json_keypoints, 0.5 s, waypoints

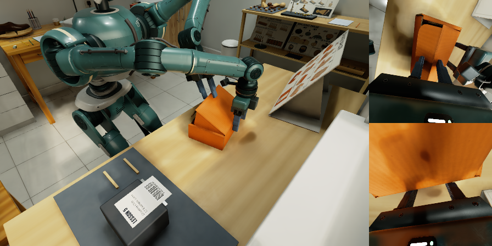R 581 2 848, 0 -1 -100, 6 100 -1, 70. L 453 11 924, 42 -2 -91, 91 -5 42, 32. Base. Camera 678 -610 1339, -36 67 -64, 89 46 -1
{"right": {"points": [580.6, 2.8, 967.5, 577.7, -43.3, 848.0, 583.6, 46.5, 847.1]}, "left": {"points": [403.1, 14.0, 1032.6, 476.6, 9.9, 934.4, 429.4, 12.3, 912.7]}, "base": [0.0, 0.0, 0.000]}

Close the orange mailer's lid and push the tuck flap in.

{"right": {"points": [579.9, 3.2, 966.8, 576.4, -42.7, 847.2, 582.3, 47.1, 846.4]}, "left": {"points": [413.9, 13.8, 1027.2, 485.8, 9.0, 928.0, 440.0, 11.2, 907.5]}, "base": [0.0, -0.1, 0.000]}
